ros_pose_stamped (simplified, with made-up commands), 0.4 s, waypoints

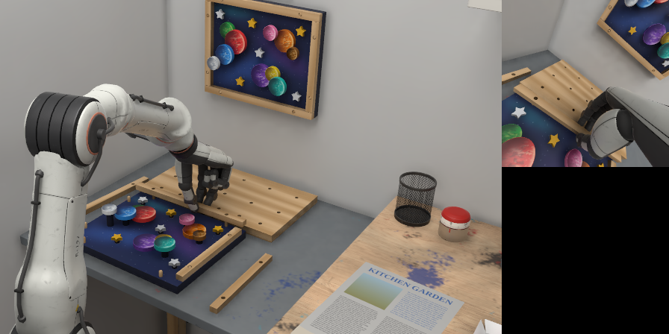R 665 166 60, -1 -3 -100, 100 2 -1, 13, tips 22 51 176, 33 85 177, 9 85 178, -14 60 80, -31 60 73. Base. Camera -470 -688 886, 75 47 -46, 55 -84 3
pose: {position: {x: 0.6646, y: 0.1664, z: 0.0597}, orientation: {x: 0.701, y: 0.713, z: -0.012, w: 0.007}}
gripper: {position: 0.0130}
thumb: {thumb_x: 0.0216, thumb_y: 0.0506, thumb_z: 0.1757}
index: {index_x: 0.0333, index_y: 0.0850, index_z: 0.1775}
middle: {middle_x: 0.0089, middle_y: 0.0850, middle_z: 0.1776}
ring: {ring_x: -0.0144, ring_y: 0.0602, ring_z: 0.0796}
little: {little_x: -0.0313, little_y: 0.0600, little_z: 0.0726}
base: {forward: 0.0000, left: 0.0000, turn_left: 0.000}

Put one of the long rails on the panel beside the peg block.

pose: {position: {x: 0.6645, y: 0.1660, z: 0.0536}, orientation: {x: 0.701, y: 0.713, z: -0.012, w: 0.006}}
gripper: {position: 0.0000}
thumb: {thumb_x: 0.0226, thumb_y: 0.0645, thumb_z: 0.1713}
index: {index_x: 0.0323, index_y: 0.0782, index_z: 0.1752}
middle: {middle_x: 0.0085, middle_y: 0.0779, middle_z: 0.1750}
ring: {ring_x: -0.0147, ring_y: 0.0606, ring_z: 0.0791}
little: {little_x: -0.0307, little_y: 0.0600, little_z: 0.0726}
base: {forward: 0.0000, left: 0.0001, turn_left: 0.000}
